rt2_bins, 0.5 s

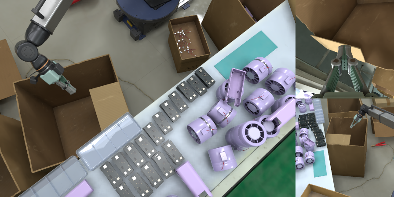R 772 413 571, -16 65 -74, -53 -69 -49, 0. Camera 738 816 1485, -21 -18 -96, -78 63 5

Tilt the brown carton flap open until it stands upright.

0 118 175 76 135 133 128 255
